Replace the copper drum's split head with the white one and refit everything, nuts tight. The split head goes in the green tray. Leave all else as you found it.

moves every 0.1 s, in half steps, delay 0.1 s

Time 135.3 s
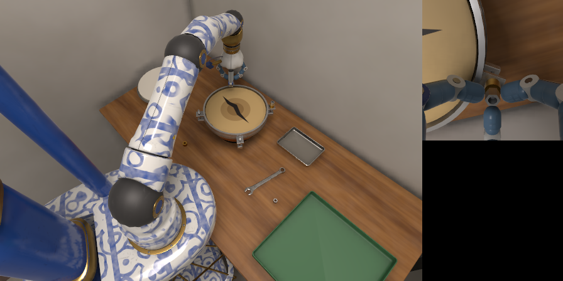C556 R505690442500600500519500598019t500483633i515509633m485509633e476602371

R500500500498618499500
R500500500498616499500
R500500500498618499500
R498500499498616499500e476508509
R498500499498618499500
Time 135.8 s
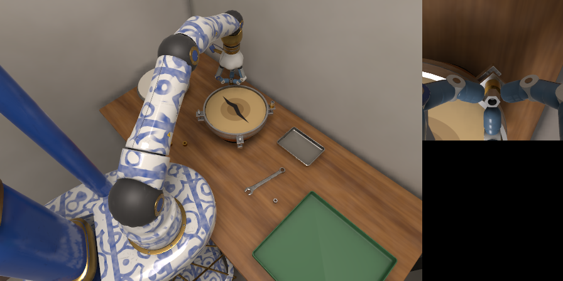C556 R506690442500600500599500514019t500483633i515509633m485509633e470604374

R500500500498616499500
R500500500498618499500
R500500500499618497500
R500500500499614497500t500503500i497499500m503498500
R500502500498602499500t500505500i495498500m505497500
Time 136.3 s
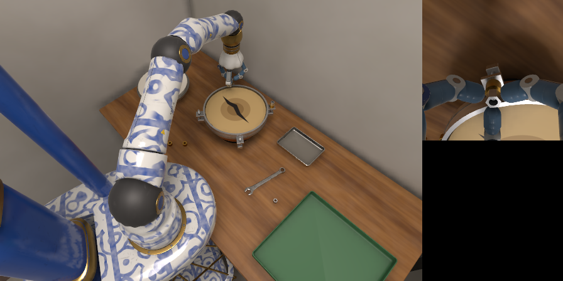C556 R506690442500600500556500417019t500483633i515509633m485509633e466606375

R500502500498578499500i495497500m505497499
R500500500500544500500t500504500i495497500m505497499
Rt500500499i498499498m503499498
Rt500502498i495498496m505497496
Rt500504496i493496494m507496494
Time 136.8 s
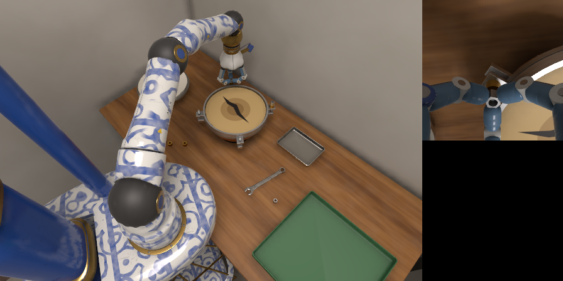C556 R506690442500600500511500401011t500487633i512507633m489507633e465607376

R500498500500492500500
R500496500500450500500
R500496500502406501500
R500496500502386501500t500503498
R500496500502382501500
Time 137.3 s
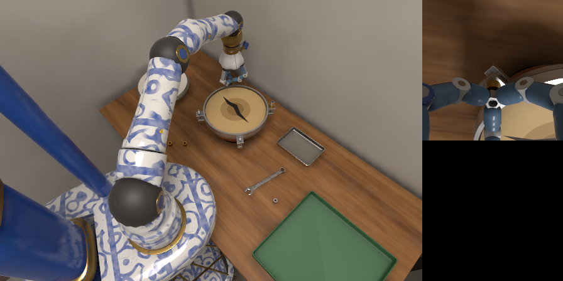C556 R506690442500600500546500411009t500487631i511506632m489506632e466606375

R500496500502382501500e509492496
R500496500502384501500
R500496500502382501500
R500494500502384501500
R500494500502382501500
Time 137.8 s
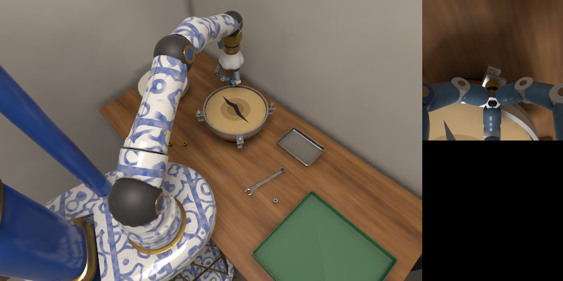C556 R506690442500600500600500503009t500487632i511506632m489506632e470604374

R500496500502382501500i494497496
R500494500502382501500
R500494500500384500500
R500494500500382500500
R501494498502384501500
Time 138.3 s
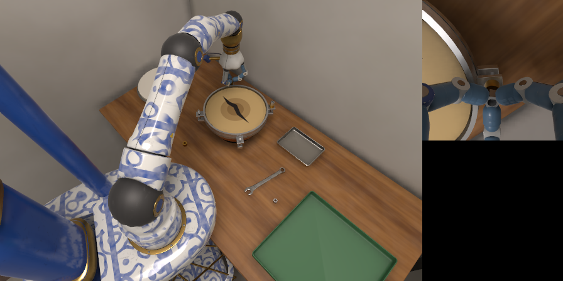C556 R505690442501600500529500596009t500487632i511506632m489506632e476602371

R501496498501384503500
R501496498500384500500
R501496498500384500500
R501494498502384501500
R501496498502380501500t500504497i494497495m505496496
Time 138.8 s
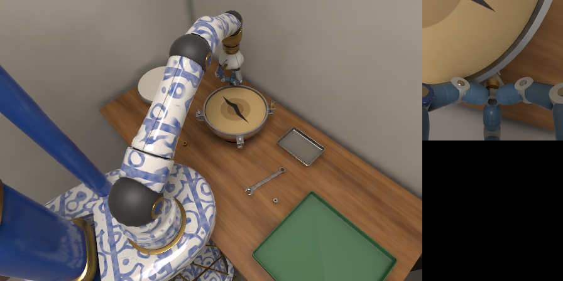C556 R505690442501600500435500576009t500487632i511506632m489506632e480602370

R501494498502382501500
R501494498500384500500e512502496
R501496498502386501500t500503498i496497496m505497497
R503496499502400501500t500501500i499499499m502499499
R503494499502420501500t500499500i501500500m500501500
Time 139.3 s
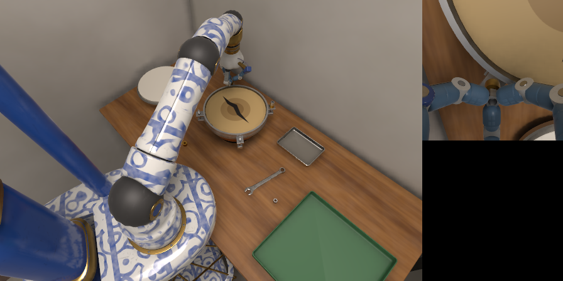C556 R505690442500600500403500475009t500487632i511507632m489505633e485603368

R501496498500454500500t500498500i501500500m499501499
Rt500497500i502500500m499501499
Rt500497500i502501500m499501499
Ri502501500m499501499
R500500500500508500500
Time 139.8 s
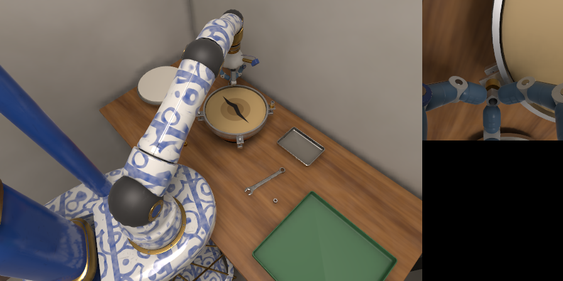C556 R505689442500600500420500441015t500484632i513508633m486507633e487603367

R500500500500550500500
R498500499500594500500i501501500
R498500499498612499500
R500498500498618499500m499501500
R500500500498618499500t500499501
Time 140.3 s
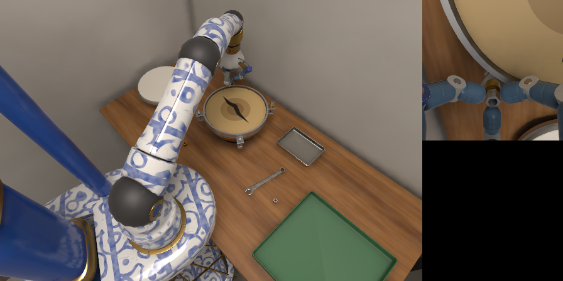C556 R505690442500600500400500507017t500483632i515509633m485508632e483602368

R500500500500614500500
R502500501500616500500
R500500500497618501500
R500500500497618501500e475506511
R500500500498616499500
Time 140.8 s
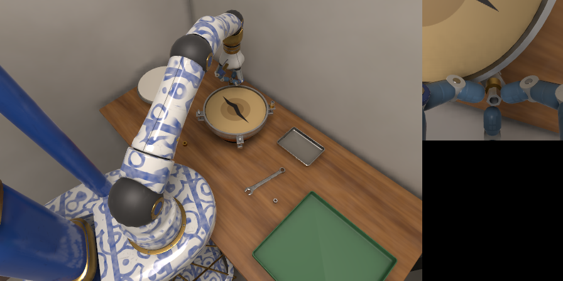C556 R505689442500600500452500588019t500483633i515509633m484509632e480602370

R500498500498616499500
R500500500498616499500
R500502500498616499500
R500500500498618499500
R500498500500616500500
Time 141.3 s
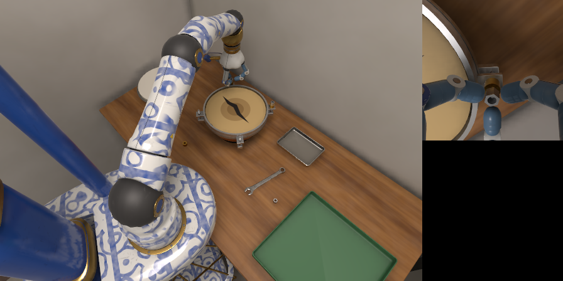C556 R506690442500600500558500582019t500483633i515509633m484509632e474603372

R500500500501616498500
R500500500498616499500
R498500499498612499500t500503500i498498500m502499500
R501500498498584499500t500505500i496497500m504498500
R500500500500556500500t500505500i496497500
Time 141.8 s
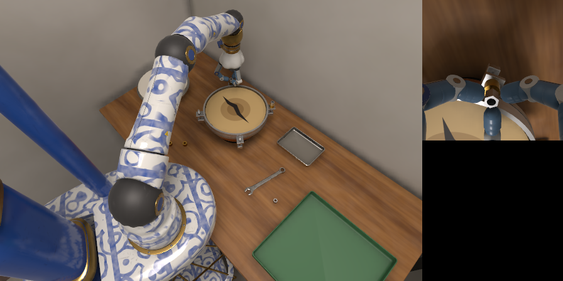C556 R506689442500600500598500478017t500484633i514508633m485508632e469604374

R500500500500528500500t500500499i496497500m504498500
R501500498500508500500t500499499i498499500m499500500
Rt500502498i497499498m503498498
R500500500t500506497i495497495m505497496
R500500500500492500500t500505498i495497496
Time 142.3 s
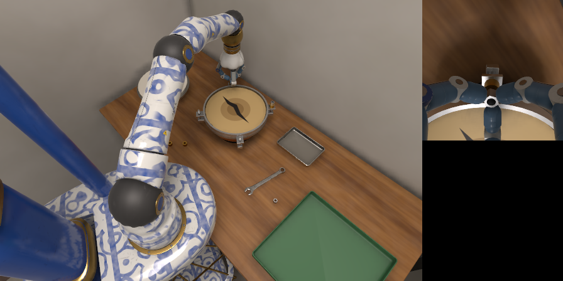C556 R506689442500600500592500460011t500486632i511506633m488507632e469605374

R500498500500452500500
R500498500500408500500
R500498500502388501500
R501496498502384501500t500504498m505496497e510492494
R501496498502384501500t500505497i494497496m506496496
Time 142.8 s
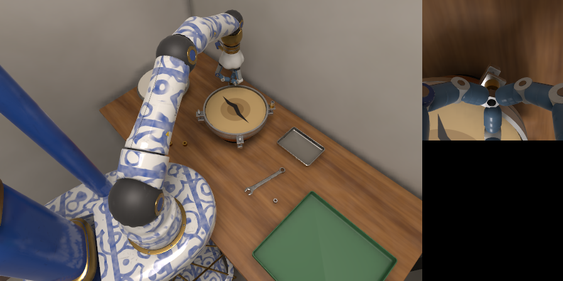C556 R506690442500600500599500517010t500487632i510506632m488507632e471604373

R500498500502384501500
R501498498502384501500i493496495
R501496498502386501500
R503496499500386500500
R503496499500382500500
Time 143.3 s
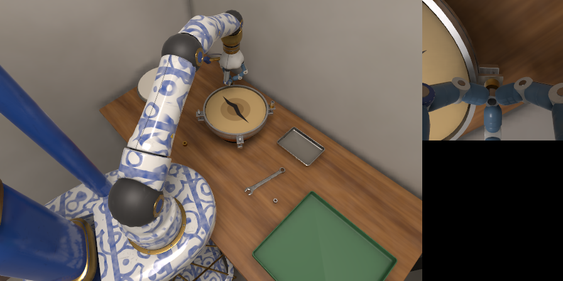C556 R505690442500600500519500598009t500487632i511506632m489507631e476602371

R503496499502384501500
R503496499502386501500
R503496499502384501500
R503496499502386501500
R503496499502386501500
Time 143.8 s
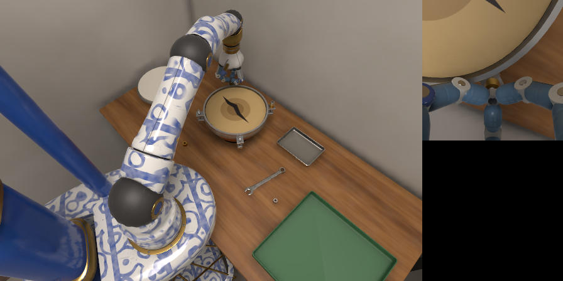C556 R505689442500600500420500560009t500487632i511506633m489507631e482602369

R503496499500384500500i492496494m504496497
R503496499500384500500
R501496498502390501500
R503496499502416501500
R502496501500444500500t500503498i493495494
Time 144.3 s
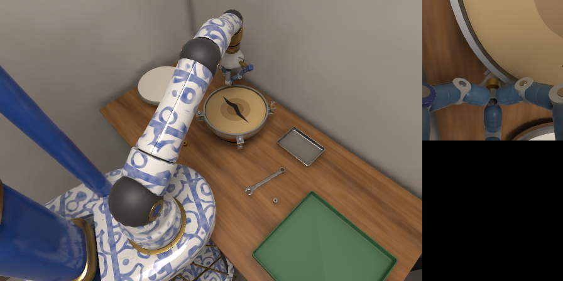C556 R505689442500600500409500460009t500488632i510506632m488507632e486603367

R500496500500472500500
R500500500
Rt500502499i495497496
Rt500501500i496498497m504497497
R500500500t500502499i495497496m505497496
